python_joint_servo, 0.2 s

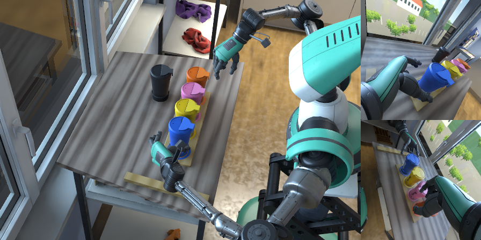R joints 118 80 -80 134 102 -71 14, 398 -174 226, -1 0 -100, 73 69 -1, 28, tips 15 16 125, 15 76 125, 6 44 74, -10 40 66, -22 39 59. L joints 79 68 -80 106 141 -29 4, 519 101 117, -24 -87 -44, -96 27 0, 96, tips 15 9 124, 24 -103 125, 7 -103 125, -10 -40 66, -21 -39 59. Torso joints 182. Base. Camera 312 1131 1333, 12 -68 -72, -97 -23 5
right.servo_j([2.052, 1.400, -1.390, 2.345, 1.782, -1.234, 0.248])
right.gripper.move(0.028)
right.move_thumb(0.015, 0.016, 0.125)
right.move_index(0.015, 0.076, 0.125)
right.move_middle(0.006, 0.044, 0.074)
right.move_ring(-0.010, 0.040, 0.066)
right.move_little(-0.022, 0.039, 0.059)
left.servo_j([1.370, 1.190, -1.395, 1.857, 2.466, -0.502, 0.068])
left.gripper.move(0.096)
left.move_thumb(0.015, 0.009, 0.124)
left.move_index(0.024, -0.103, 0.125)
left.move_middle(0.007, -0.103, 0.125)
left.move_ring(-0.010, -0.040, 0.066)
left.move_little(-0.021, -0.039, 0.059)
torso.move(0.182)
base.move(0.000, 0.000, 0.000)

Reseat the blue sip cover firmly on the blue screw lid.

right.servo_j([2.068, 1.209, -1.477, 2.258, 1.792, -1.146, 0.165])
right.gripper.move(0.013)
right.move_thumb(0.015, 0.024, 0.123)
right.move_index(0.016, 0.070, 0.124)
right.move_middle(0.006, 0.044, 0.073)
right.move_ring(-0.010, 0.040, 0.065)
right.move_little(-0.021, 0.039, 0.058)
left.servo_j([1.334, 1.174, -1.385, 1.836, 2.495, -0.496, 0.023])
left.move_thumb(0.015, 0.010, 0.124)
